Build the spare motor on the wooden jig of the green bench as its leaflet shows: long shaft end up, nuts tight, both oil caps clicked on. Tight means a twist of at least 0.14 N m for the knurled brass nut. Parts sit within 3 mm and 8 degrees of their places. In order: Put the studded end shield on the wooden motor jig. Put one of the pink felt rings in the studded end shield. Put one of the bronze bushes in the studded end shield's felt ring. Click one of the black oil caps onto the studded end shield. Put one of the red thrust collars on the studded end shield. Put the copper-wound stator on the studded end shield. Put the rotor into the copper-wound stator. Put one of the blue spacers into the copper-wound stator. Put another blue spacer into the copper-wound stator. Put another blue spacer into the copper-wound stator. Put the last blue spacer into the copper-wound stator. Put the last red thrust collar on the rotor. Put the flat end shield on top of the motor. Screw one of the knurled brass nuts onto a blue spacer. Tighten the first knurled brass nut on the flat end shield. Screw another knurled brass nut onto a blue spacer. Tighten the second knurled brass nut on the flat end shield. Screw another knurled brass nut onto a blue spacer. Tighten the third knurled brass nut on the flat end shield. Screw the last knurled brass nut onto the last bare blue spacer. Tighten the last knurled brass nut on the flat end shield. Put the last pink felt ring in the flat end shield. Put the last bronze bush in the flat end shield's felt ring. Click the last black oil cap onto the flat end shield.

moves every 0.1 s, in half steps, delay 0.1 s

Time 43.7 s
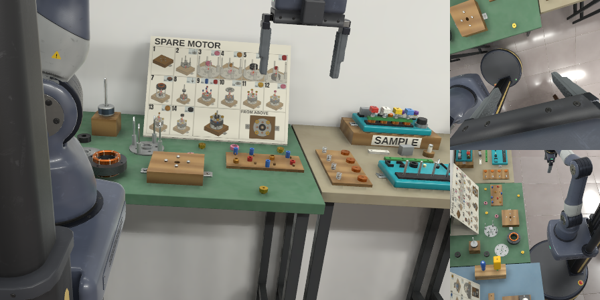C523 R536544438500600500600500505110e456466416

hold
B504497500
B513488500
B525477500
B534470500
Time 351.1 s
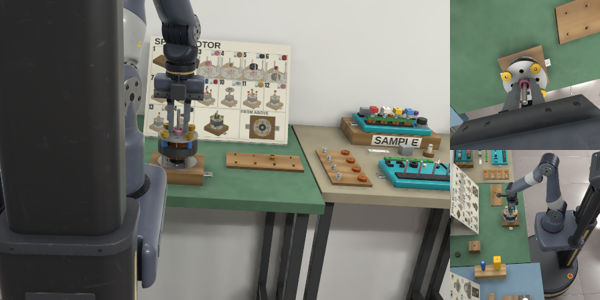C523 R481597501501600500600499501023e463468457

R500500498500500500508
hold
hold
hold
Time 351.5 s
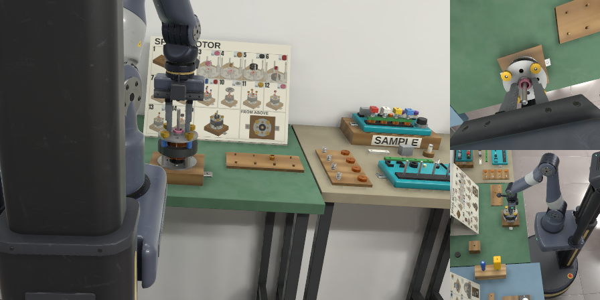C523 R480597501501600500600499501031e463468457

hold
R500480500
R500458500
R500434500
R504420503
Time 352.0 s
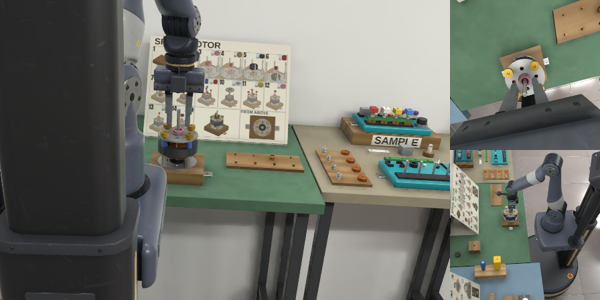C523 R480588501501600501600499501031e460466449

R519432508
R540460516500500502496
R562498526
R577530535
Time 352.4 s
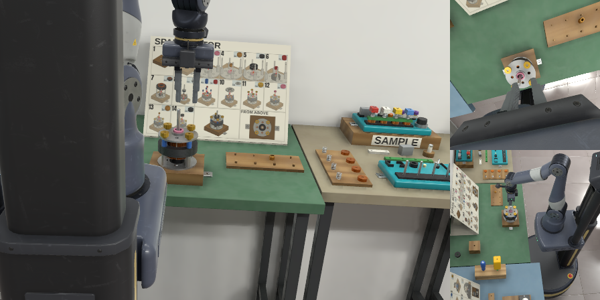C523 R486579504500600501600500501027e459465444

R582548538
R583552536
R585554536
R585554536
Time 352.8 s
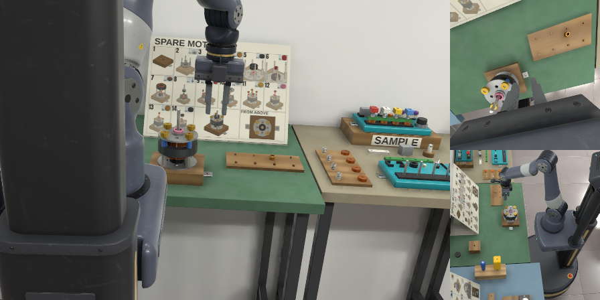C523 R507590512499600500600501501027e474472462

R583554536
R584554538
R584554538
R583554536
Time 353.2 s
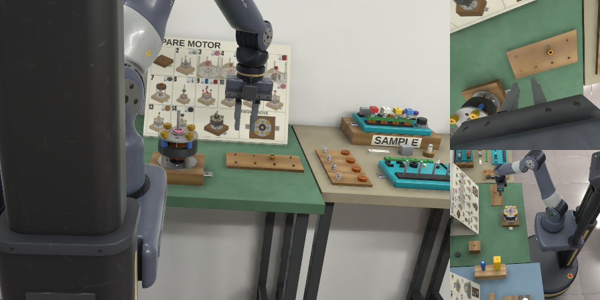C523 R525602520499600500600501501027e488482474

R579554533
R571552532
R549546521
R524536511
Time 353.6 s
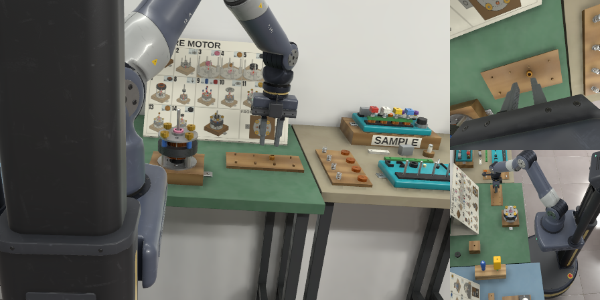C523 R540614526499600500600501501027e499495482

R507518503
R500504500
hold
hold
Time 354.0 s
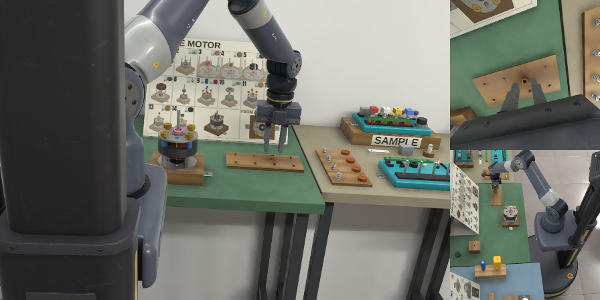C523 R541616526500600500600500501027e501497483

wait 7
R498510500
R498520500
R498522500
R500516498
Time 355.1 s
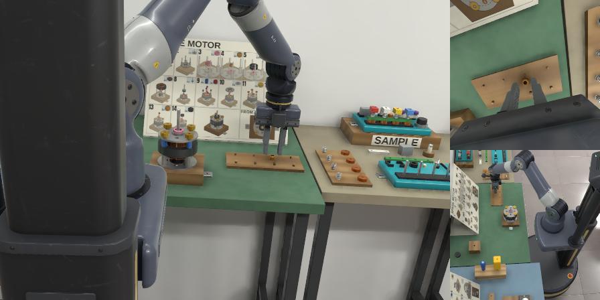C523 R541619527500600500600500501027e501498484

R500508498
hold
hold
R498500500500500498473
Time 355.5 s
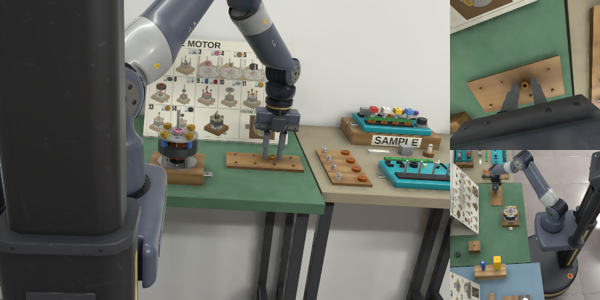C523 R541621526500600500600500501027e502499485

hold
hold
hold
hold
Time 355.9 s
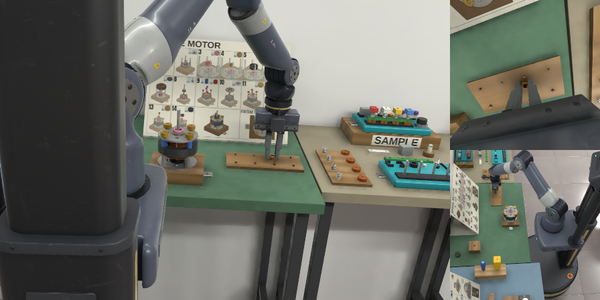C523 R541621527501600500600499501014e502499485

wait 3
R496480497
R491460494
R466446484
R440442472
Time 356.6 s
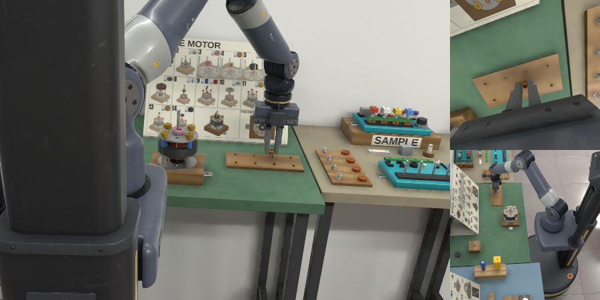C523 R538614525501600500600499501014e498493482

R423438465
R419440464
R419440464
R420442463
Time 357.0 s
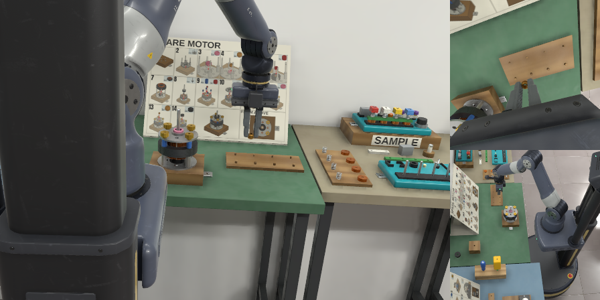C523 R521601518501600501600499502014e485480472

R420442463500500502500
R420440463
R419442464
R417442464
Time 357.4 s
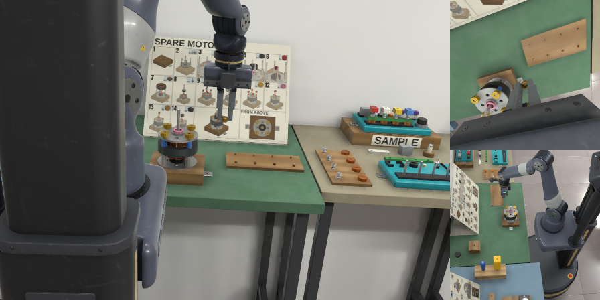C523 R503588511501600501600499502014e470470459

R420442463
R422442463
R429452468
R440464474
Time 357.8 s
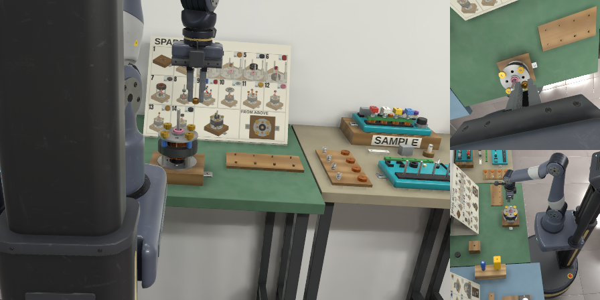C523 R486576503501600501600499501014e458464442

R461490482
R481510490
R494514499
hold
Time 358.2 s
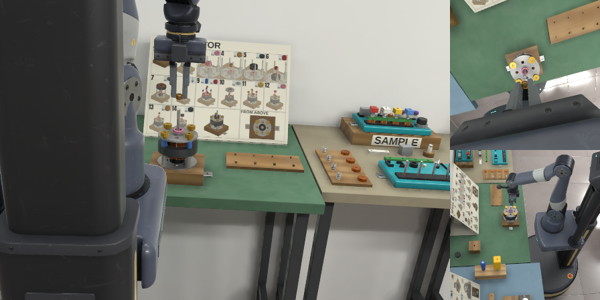C523 R480576501500600501600500501014e457464439

R500500500
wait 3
R502500500
hold
R502500500
R502500500
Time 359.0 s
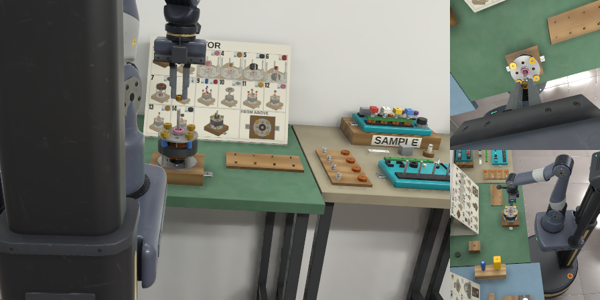C523 R481576501500600501600500502014e457464440

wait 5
R500514500
R500526502
R500526502
R500520500
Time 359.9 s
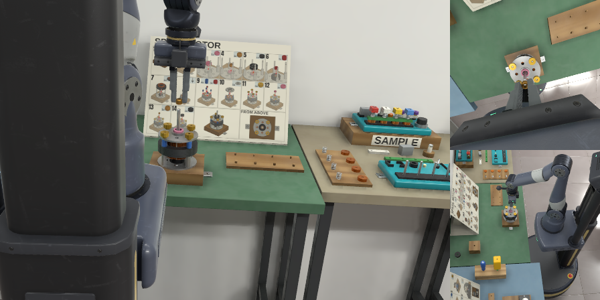C523 R480580502500600500600500501014e458465443

R500520500
R500528498
R500540498
R502546500
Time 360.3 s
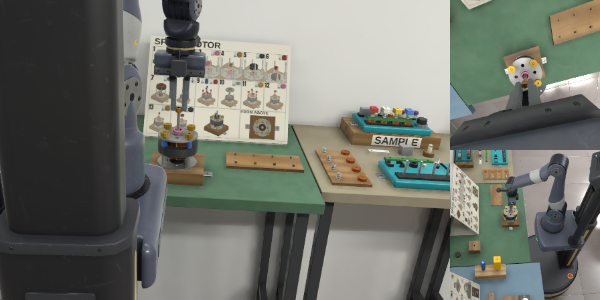C523 R480586502500600501600500502014e460465448

R502542500
R500532500
R500520500
R500512500
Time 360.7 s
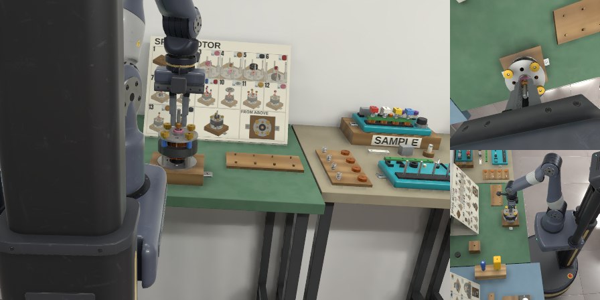C523 R480594502500600501600500502014e462467455

R500506498
hold
hold
R500500500500500500510
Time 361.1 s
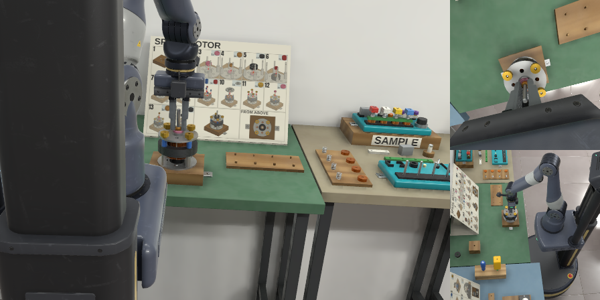C523 R480595502500600501600500502014e463467456

R500500500500500500508
hold
hold
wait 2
R500480500
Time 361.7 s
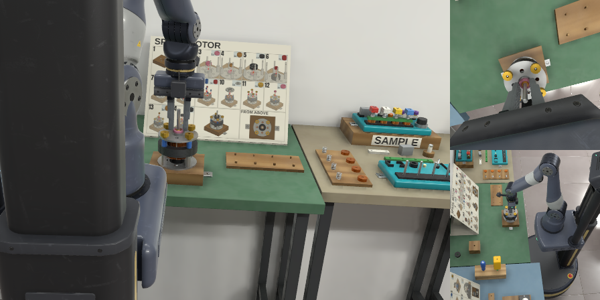C523 R480596502500600501600500502022e463468456

R500456500
R500434500
R495424505
R479444525
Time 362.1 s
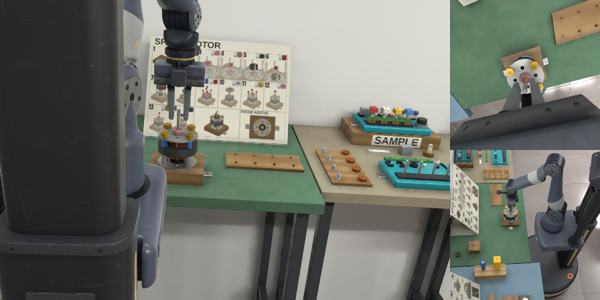C523 R480585502500600501600500501022e458465445

R463476546500500500527
R449506568
R441524578
R438534582
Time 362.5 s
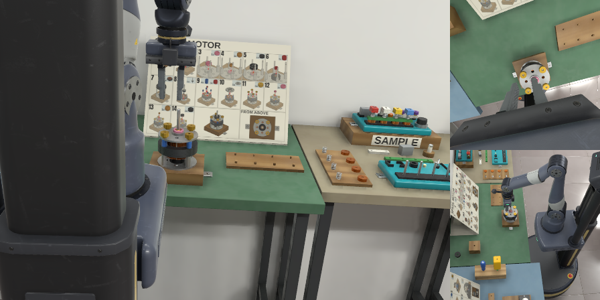C523 R472581513501600501600499501038e457466453

R435534584
R435534584
R436534582
R435534584
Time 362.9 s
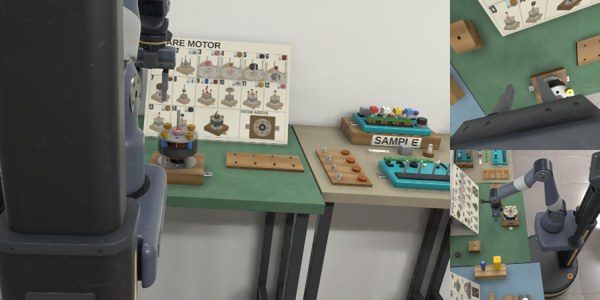C523 R458588532501600500600499501049e454473471

R435532584
R435532584
R435534584
R438534582
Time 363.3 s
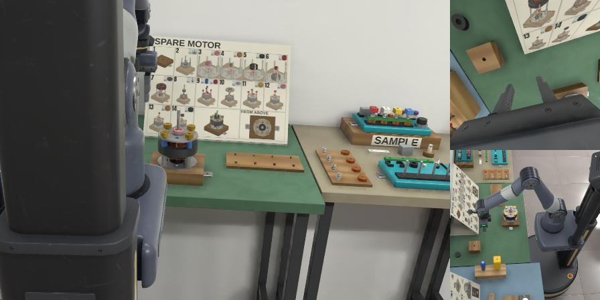C523 R444596550501600500600499501049e447483487

R436532582
R436532582
R436532582
R436532582
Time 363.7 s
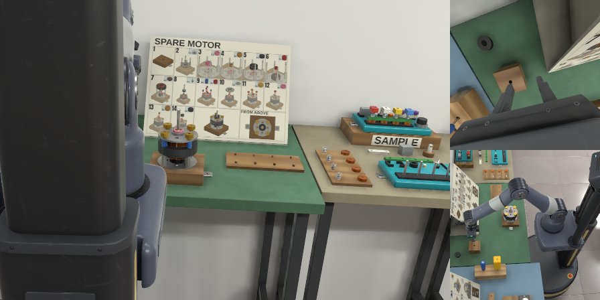C523 R430603569501600500600499501049e440498501

R438532582
R443538577
R449544568
R465544544
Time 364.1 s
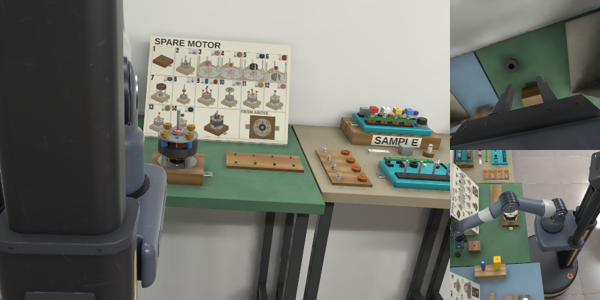C523 R417611586501600500600499501049e433518512

R484538521
R497520507
hold
hold
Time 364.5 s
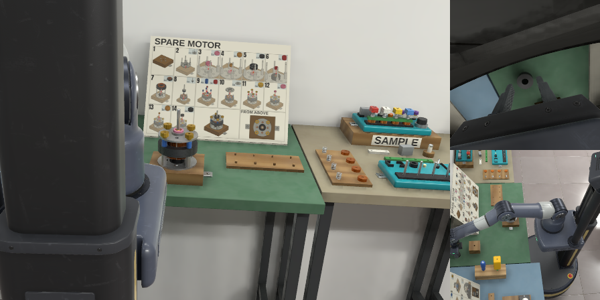C523 R413618591500600501600500501049e431525515

hold
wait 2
R503498496
R503496496
hold
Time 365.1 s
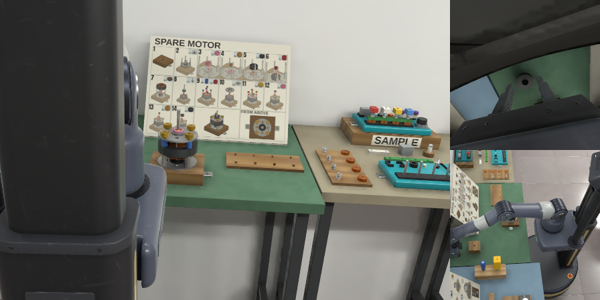C523 R413618591500600501600500501049e432525514

hold
hold
R501512496
R503524496
R502524498
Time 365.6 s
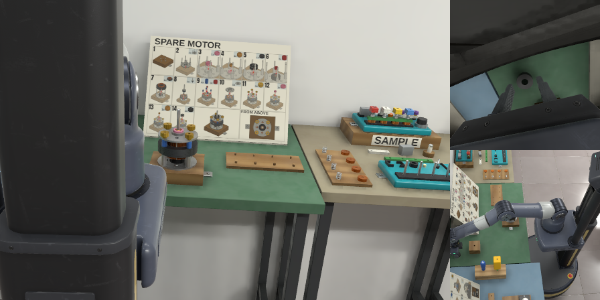C523 R413620590500600501600500501049e431526515

R502518498
R500510498
hold
R500498498
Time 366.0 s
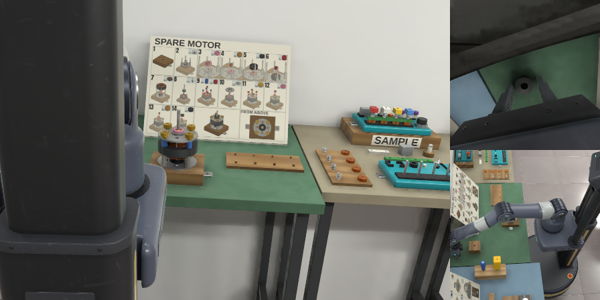C523 R413623591500600501600500501049e431528515

R502498498500500502460
R502498498500500502460
R502498498500500500460
R500498498500498500461
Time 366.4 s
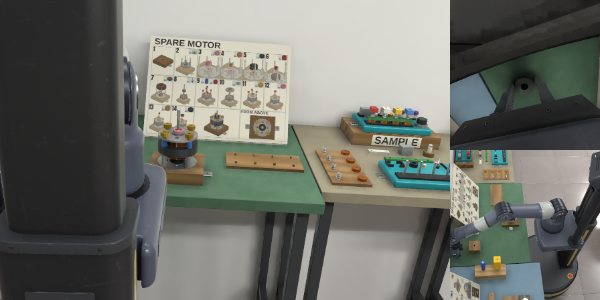C523 R413623590500600501600500501036e432528515

hold
R502498498500500500500
hold
R500498498
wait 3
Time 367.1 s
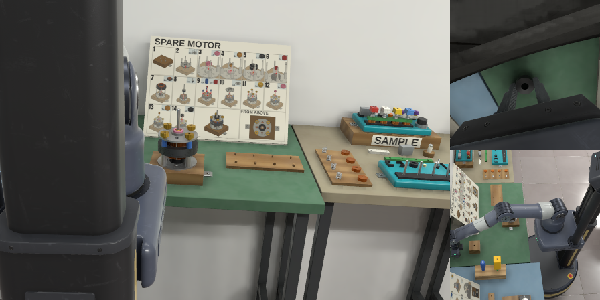C523 R413623590500600501600500502036e431528515

R503478496
R508456491
R521438473
R540432450
R554438431
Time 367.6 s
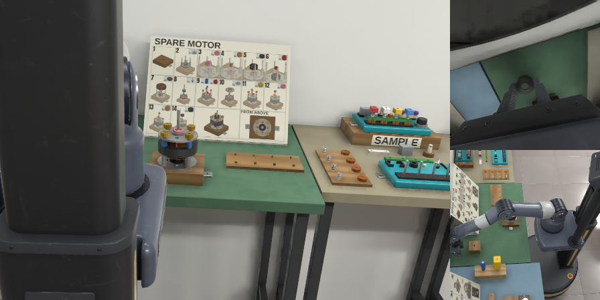C523 R416614587500600501600500502036e434514510

R564452420
R566462417
R567464415
R567464415
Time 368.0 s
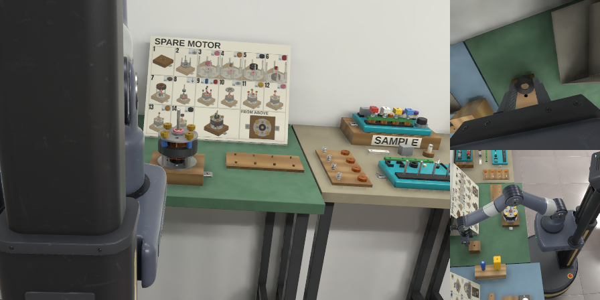C523 R429604570500600501600500502036e442494498

R567464415
R567464415
R567464415
R567466415
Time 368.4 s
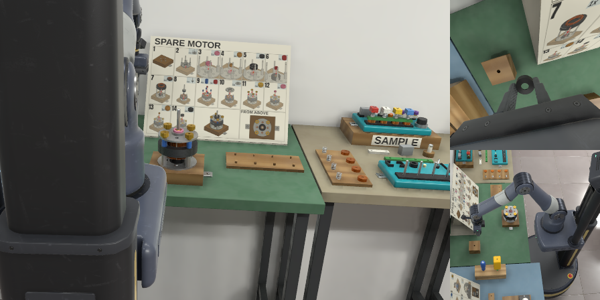C523 R443596551500600501600500502036e449480484

R565466416
R565464416
R566464417
R566464417
